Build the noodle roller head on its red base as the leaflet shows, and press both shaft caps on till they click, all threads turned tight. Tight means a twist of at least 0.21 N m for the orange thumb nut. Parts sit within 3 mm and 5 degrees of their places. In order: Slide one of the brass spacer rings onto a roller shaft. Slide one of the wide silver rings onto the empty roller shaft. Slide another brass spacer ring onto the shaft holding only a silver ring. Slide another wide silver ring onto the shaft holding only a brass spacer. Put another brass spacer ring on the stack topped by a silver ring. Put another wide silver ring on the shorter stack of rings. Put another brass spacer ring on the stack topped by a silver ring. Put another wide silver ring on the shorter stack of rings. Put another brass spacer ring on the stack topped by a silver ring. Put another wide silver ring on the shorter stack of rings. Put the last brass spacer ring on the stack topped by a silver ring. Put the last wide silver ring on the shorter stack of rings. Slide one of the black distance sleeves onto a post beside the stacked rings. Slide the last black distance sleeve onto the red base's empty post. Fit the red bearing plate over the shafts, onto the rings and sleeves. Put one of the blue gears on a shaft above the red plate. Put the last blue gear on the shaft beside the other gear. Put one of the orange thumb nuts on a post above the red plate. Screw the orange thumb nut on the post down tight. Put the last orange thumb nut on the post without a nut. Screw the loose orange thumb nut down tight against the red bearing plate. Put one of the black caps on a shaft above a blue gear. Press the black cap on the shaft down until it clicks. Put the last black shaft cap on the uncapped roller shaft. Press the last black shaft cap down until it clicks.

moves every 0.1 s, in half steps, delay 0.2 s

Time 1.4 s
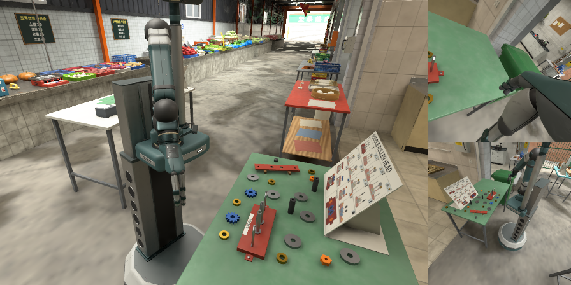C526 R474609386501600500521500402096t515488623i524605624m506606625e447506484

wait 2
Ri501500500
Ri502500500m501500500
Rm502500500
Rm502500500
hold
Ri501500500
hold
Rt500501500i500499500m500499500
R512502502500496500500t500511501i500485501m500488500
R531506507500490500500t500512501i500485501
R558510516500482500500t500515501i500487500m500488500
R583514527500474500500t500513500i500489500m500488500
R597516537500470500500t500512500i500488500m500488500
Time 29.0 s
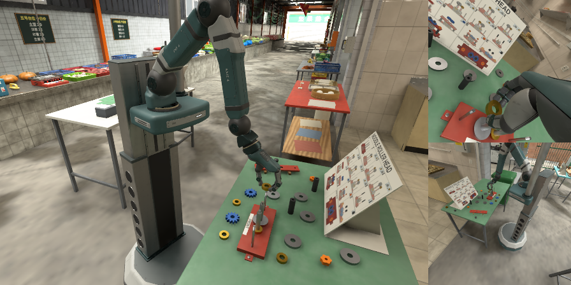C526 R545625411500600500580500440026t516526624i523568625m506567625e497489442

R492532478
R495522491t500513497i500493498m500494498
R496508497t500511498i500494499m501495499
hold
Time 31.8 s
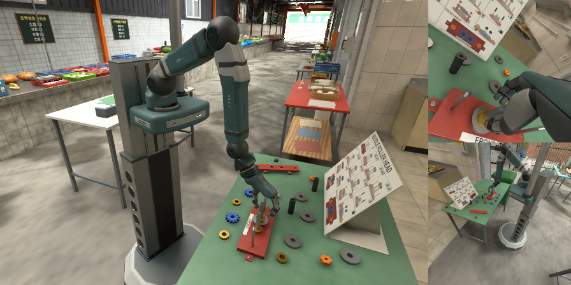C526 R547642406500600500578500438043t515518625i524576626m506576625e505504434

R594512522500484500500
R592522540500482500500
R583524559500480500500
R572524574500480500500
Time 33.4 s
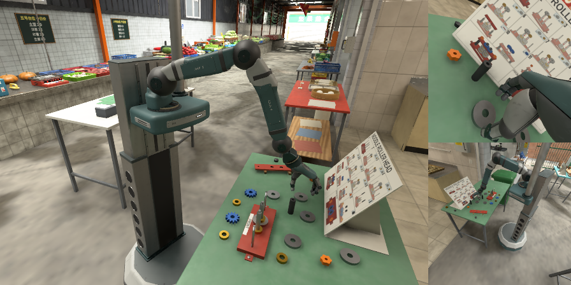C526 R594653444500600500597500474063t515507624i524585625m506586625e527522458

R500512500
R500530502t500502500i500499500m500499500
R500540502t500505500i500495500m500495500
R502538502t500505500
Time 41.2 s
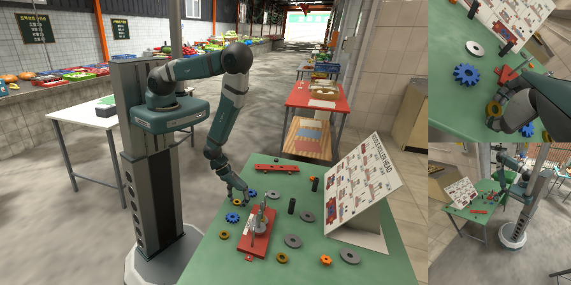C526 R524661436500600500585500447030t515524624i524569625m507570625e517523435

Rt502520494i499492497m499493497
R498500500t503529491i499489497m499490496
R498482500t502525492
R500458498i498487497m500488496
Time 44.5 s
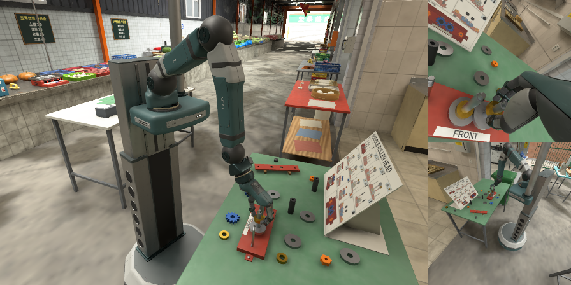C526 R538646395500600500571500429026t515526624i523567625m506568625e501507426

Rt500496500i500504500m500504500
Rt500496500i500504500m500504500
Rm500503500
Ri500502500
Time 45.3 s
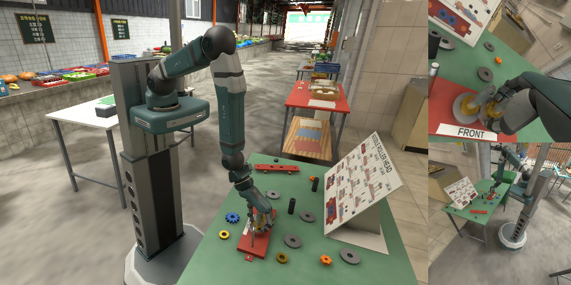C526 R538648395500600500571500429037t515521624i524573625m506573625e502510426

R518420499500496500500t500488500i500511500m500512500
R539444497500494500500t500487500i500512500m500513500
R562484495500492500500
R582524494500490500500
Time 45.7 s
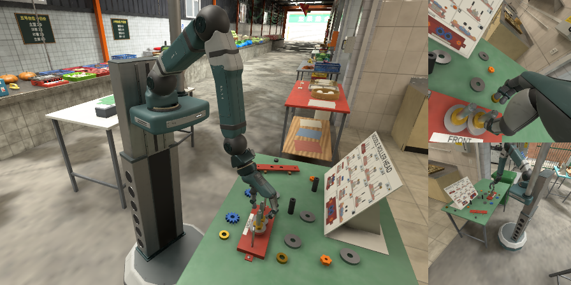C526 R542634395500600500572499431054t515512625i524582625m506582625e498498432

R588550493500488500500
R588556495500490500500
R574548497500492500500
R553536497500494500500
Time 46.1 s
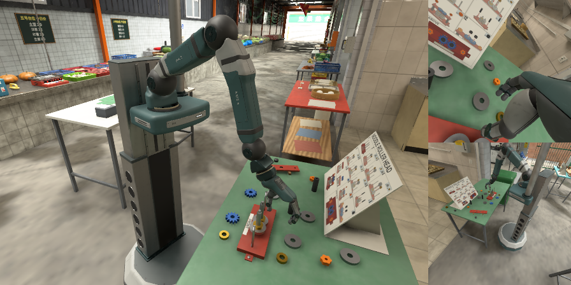C526 R560641393500600500578500437063t515508624i524585625m506586625e507509431

R533522500
R514508500
hold
hold
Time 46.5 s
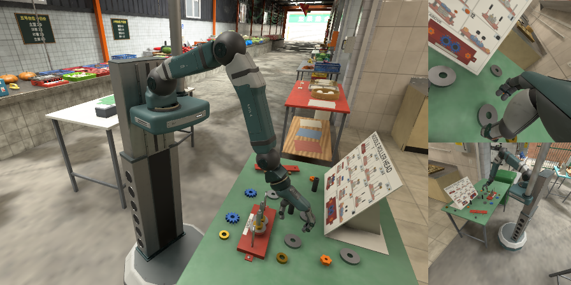C526 R567647392499600500579501439063t515508624i524585625m506586625e511515431

hold
B505500499
B517500497
R502502498500500500500 B532500494
B541500492
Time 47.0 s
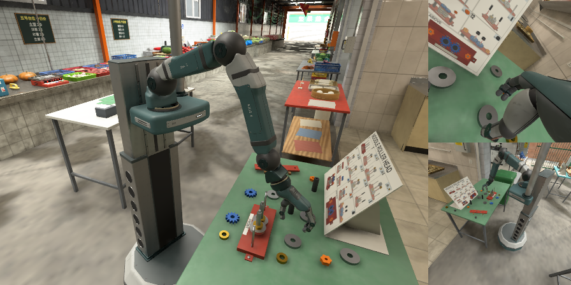C526 R568646392500600500579500439063t515508624i524585625m506586625e513515429

B540500491
B528500493
hold
hold
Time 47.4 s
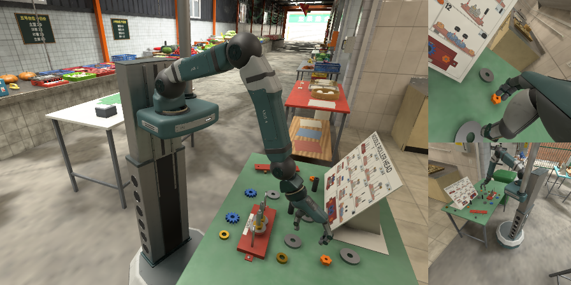C526 R578647377500600500578500437063t515508624i524585625m506586625e523515417

hold
hold
hold
hold
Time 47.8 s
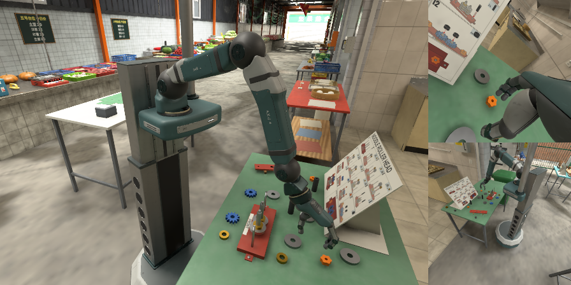C526 R578646376500600500578500437063t515508624i524585625m506586625e523515417

hold
hold
hold
R506486499
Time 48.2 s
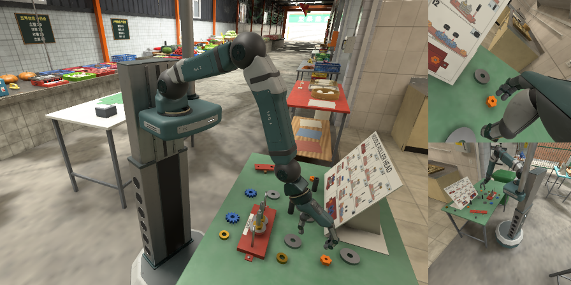C526 R578647376500600500578500437063t515508624i524585625m506586625e523515417

R514476498500498500500
R533486496500496500500
R554506493500494500500
R577522491500494500500
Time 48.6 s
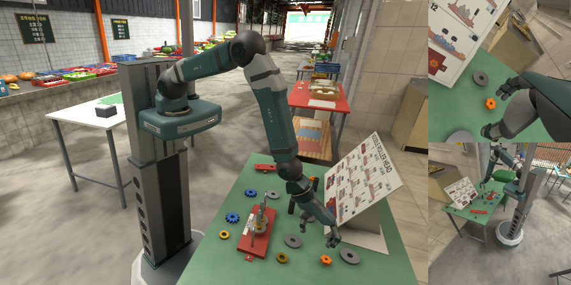C526 R581644376500600500578500438063t515508624i524585625m506586625e523514418

R589530491500492500500
R587532491500492500500
R579530491500494498500
R560522492498496498500
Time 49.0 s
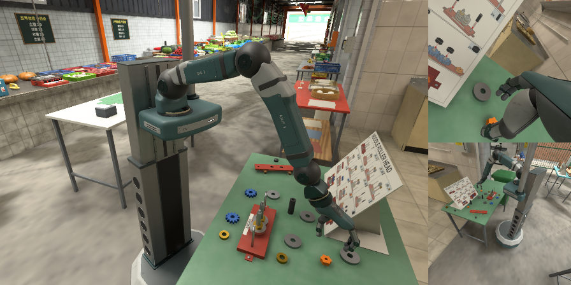C526 R597649374499600500582501442063t515508624i524585625m506586625e529527418

R541514497
R520506499
hold
R500500500500500500500
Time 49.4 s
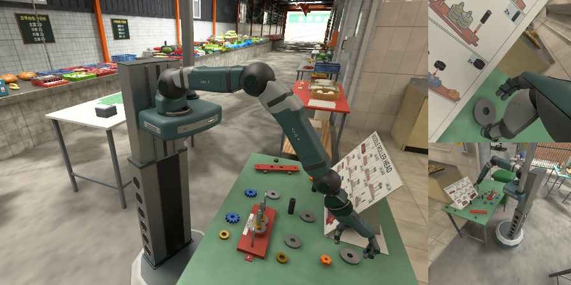C526 R608653373500600500583501444063t515508624i524585625m506586625e532536419

hold
hold
R500520500
R500540498t500506500i500495500m500495500
R500544498
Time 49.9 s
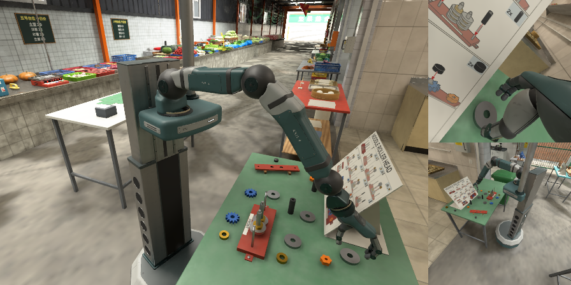C526 R609653372500600500583500444063t515508624i524585625m506586625e532538419

R500534500i500495500m500495500
R498520500t500504500i500495500m500495500
Ri500499500m500499500
Rt500508500i500497500m500497500
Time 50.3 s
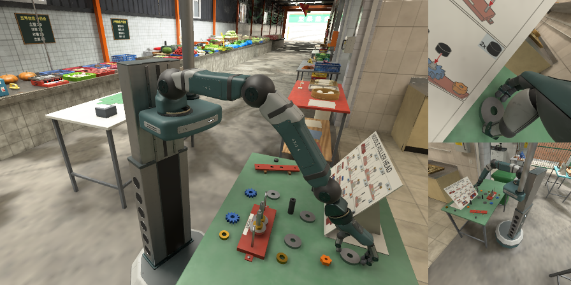C526 R609661372499600501583501444053t515512624i524581625m506581625e532544419

R498504500500500500500t500510499i500496500m500496500
Rt500511499i500495500
Rt501512498i499494499m500494499
R500502500t501513498i499493499m500493498
R498488502t501514498m500492498
R491470505t501515498i499492499
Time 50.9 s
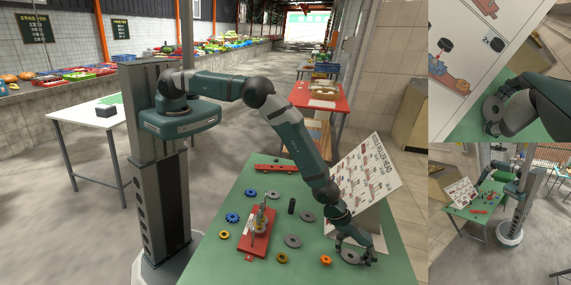C526 R609661372500600500583500444050t515514624i524578625m507579625e532544419

R473458514t501516498
R451458524t501518497i499491499m500491498
R431458535500502500500
R418458541t501517498i499492499m500492499
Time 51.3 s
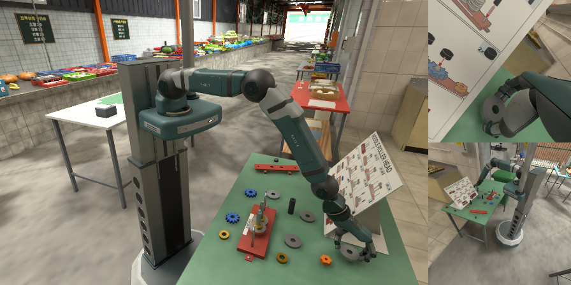C526 R605655374500600500583500444049t515514624i524578625m507579625e531533419

R411456543502502502500t501516498
R411458545502502502500t501515498
R411458543502504500500t500514498i499493499m500493498
R411458543t500513498
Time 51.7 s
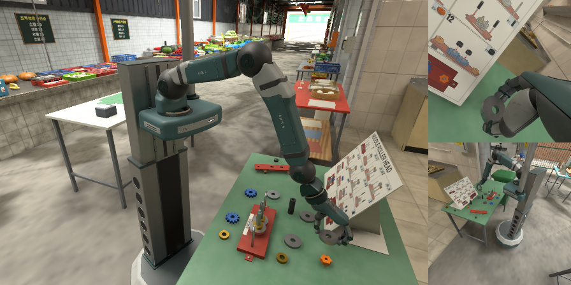C526 R587646383500600500582500443049t515515624i524578625m507579625e526515421

R411456543502502502500
R411458543502502502500i499494500m500494499
R411458545502504502500t501513499
R411458545502504500500
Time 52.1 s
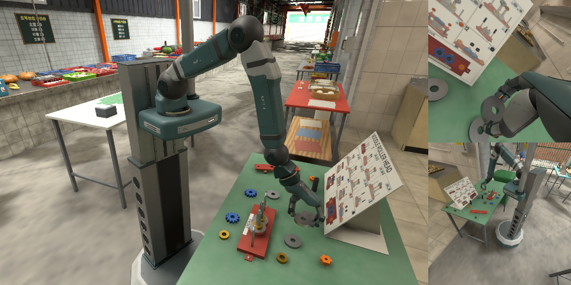C526 R569637392500600500581500441049t515514624i524578625m507579625e518500424

R416458542500504500500
R422464537500504502500
R438476530
R458492521502502502500
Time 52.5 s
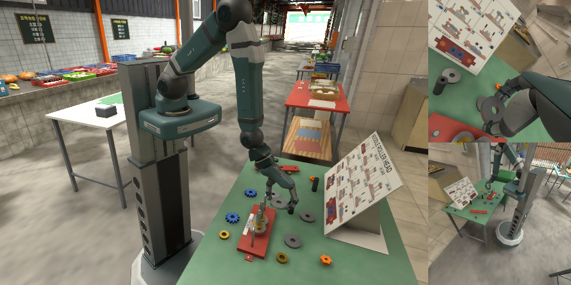C526 R551629402501600500579499439049t515514625i524578626m507579625e510489428

R478512510t501512499i500494499
R491524503t501511499
R498518500
Rt501512498
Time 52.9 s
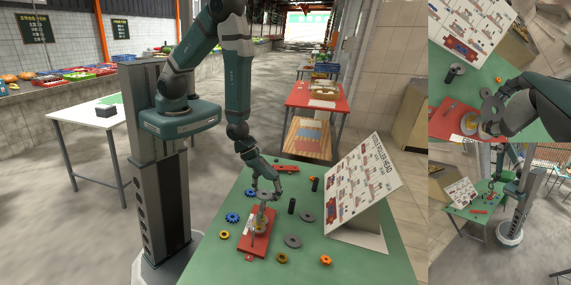C526 R543629406500600500578500438049t515514625i524578626m507579625e509489428

hold
hold
R500512498
R500522498
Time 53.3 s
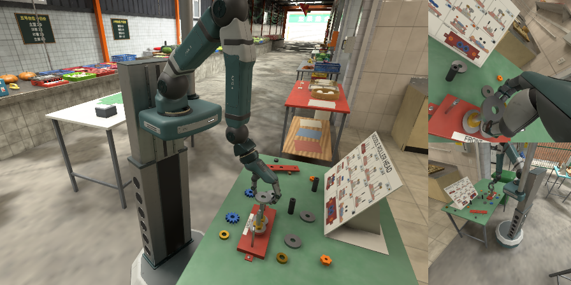C526 R543630406499600500578501438049t515514624i524578625m507579625e510490427

R500528500
R500530500
R500538500
R498546500
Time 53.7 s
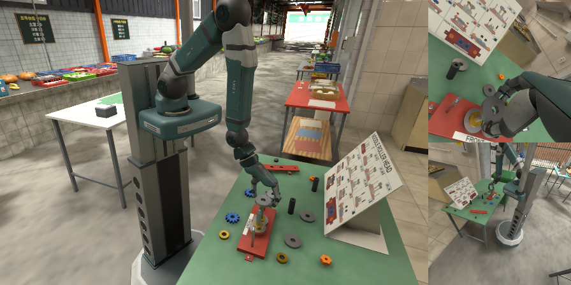C526 R543634406499600500578501438049t515514624i524578625m507579625e512494425

R500554500
R500558500t500510499i499496499m500495499
R500546500t500503500i500499500m500498500
R500530500t500499500i500501500m500501500
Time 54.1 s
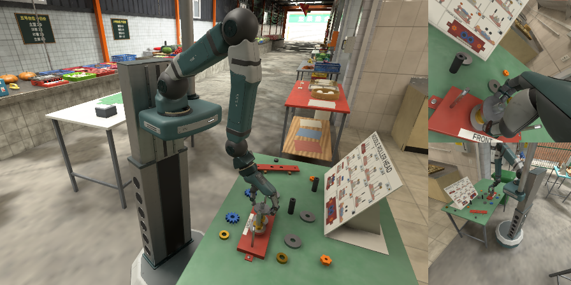C526 R543646406499600500578501438049t515514624i524578625m507579625e519506420

R498514500t500497500i500503500m500503500
Rt500495500i500505500m500505500
Rt500496500
Rt500498500i500503500
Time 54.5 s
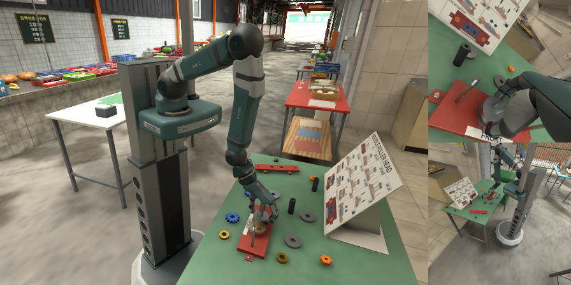C526 R543651406499600500578501438054t515511624i524580625m507581625e521510418

R500496500
R500480500
R500460498t500506500i500495500m500495500
R502434488500502500500
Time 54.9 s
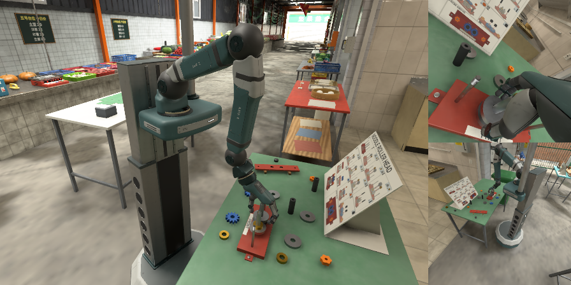C526 R543651405499600500578501438060t515509624i524584625m507584625e520509419

R504418474500506500500t500506500i500495500m500495500
R509420449500510500500t500504500i500495500m500495500
R515432425500512500500t500504500m500495500
R519450416500512500500t500504500
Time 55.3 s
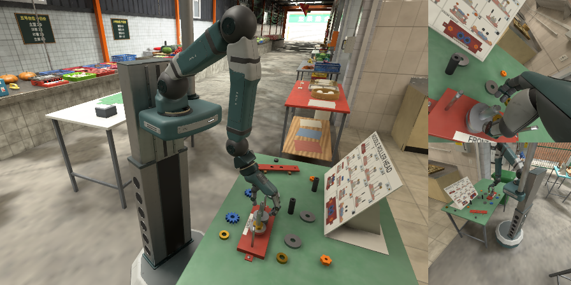C526 R544636402500600500576500436049t515514624i524579625m507579626e511494423

R520470418500512500500t500505499i499497499m500497499
R522504431500508500500t500502500i500499500m500499500
R527536440500504500500
R529558438500504500500m500501500
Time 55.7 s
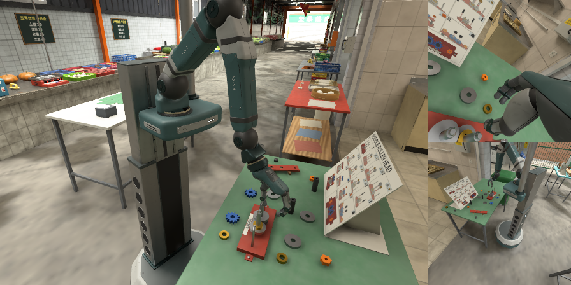C526 R548627385500600500571500429040t515520624i524574625m507574625e506492421

R525570435500506500500
R516578452
R506580475498502498500
R502566490
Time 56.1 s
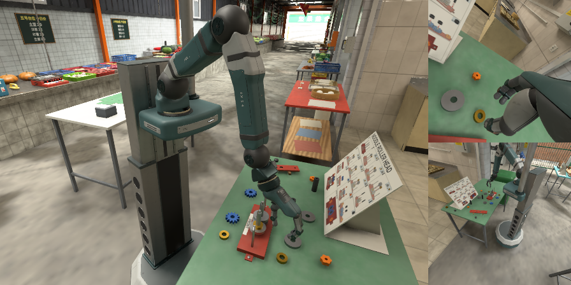C526 R554640372499600501568501427040t515519624i524575625m507575625e512506411

R500546498
R498524500
hold
hold
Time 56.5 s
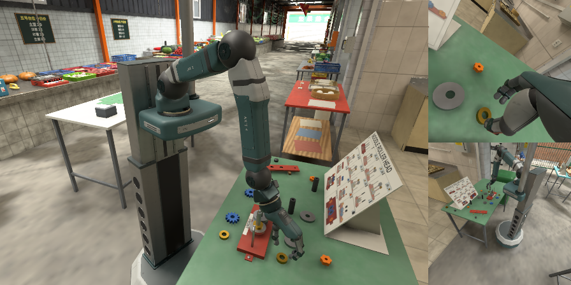C526 R554653370500600500567500426041t515519624i524575625m507575625e515516408

R500500500500500500500
R500502500
R500520500
R500536500t500505500i500495500m500495500
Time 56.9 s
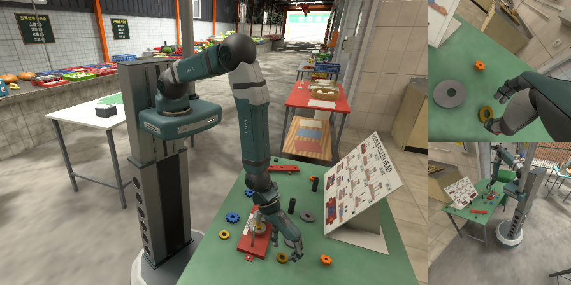C526 R554653370500600500567500426041t515519624i524575625m507575625e515516408

R500540500
R500534500t500505500i500495500m500495500
R500520500t500504500i500495500m500495500
Rt499500500i500499500m499500500
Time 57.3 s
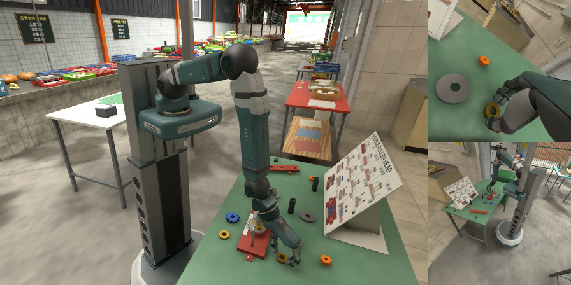C526 R554661370500600500567500426032t515523624i524570625m507570625e516523406

Rt501512497i499494498m499495498
Rt502523493i498489497m499491496
R500500500t503528491i498487497m500488496
R500484500t502525492i498488497
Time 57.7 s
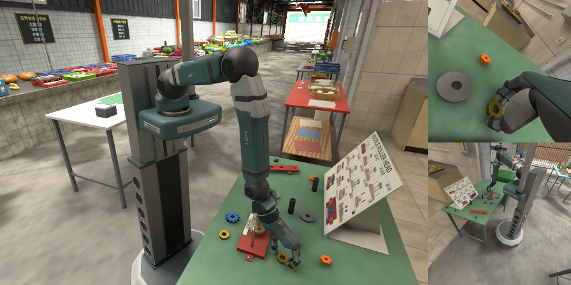C526 R554661370500600500567500426027t515526624i524568625m506568624e517523406

R500460500i498487496
R498428500t502522493i498487496
R498404500t502520494i498488497m500490497
R497394506t501518494i499489497m500491497
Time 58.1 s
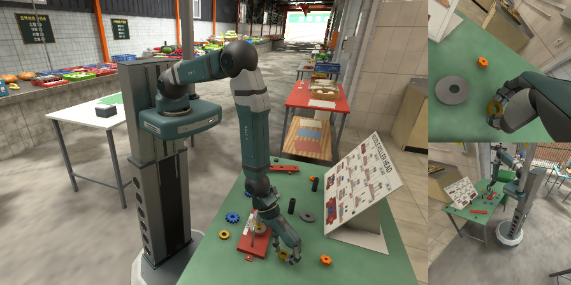C526 R554653370500600500567500426026t515527624i524568625m506567625e515516408

R495394515500498500500t501517495i499490497m500492497
R487414540500496500500t501515496i499491498m500493498
R478440567502492500500i498492498
R472472591502490502500t501515496
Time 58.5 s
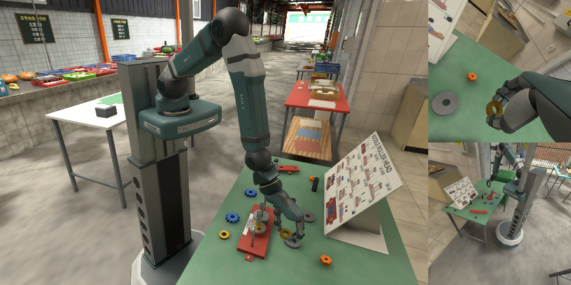C526 R553632374501600500568499427026t515526624i525568625m506567625e508497416

R468494602500488500500t501514496
R468508602500486500500
R472510593502488500500
R479508572502490500500
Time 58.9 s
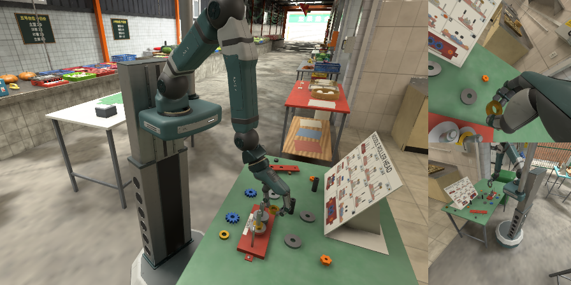C526 R546629394500600499574499433026t515526624i524568625m506567625e508491424

R487506551502492500500
R493504527t501516496
hold
hold
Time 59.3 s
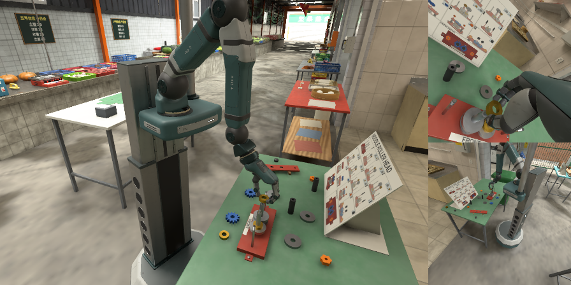C526 R543630405500600500578500437026t515526624i524568625m506567625e510490427

hold
R502512500
R500526500
R500536500
R500540500
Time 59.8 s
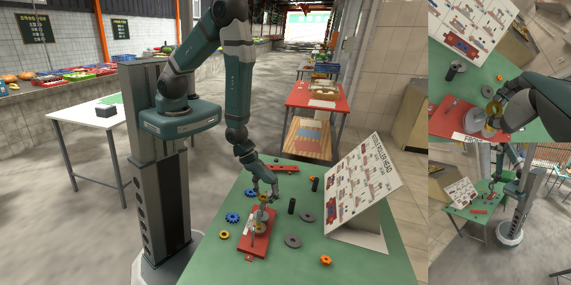C526 R543632406500600500578500437026t515526624i524568625m506567625e512493426

R500550500
R500560500t500511497i499494498m500495498
R500554500t500504499i500498499m500498499
R500540500t500499500i500501500m500501500
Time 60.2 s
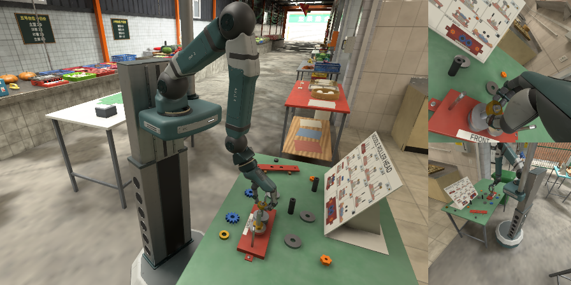C526 R543642406500600500578500437026t515526624i524568625m506567625e518503421

R500520500t500497500i500503500m500503500
Rt500496500i500504500m500504500
Rt500497500
Ri500503500m500503500
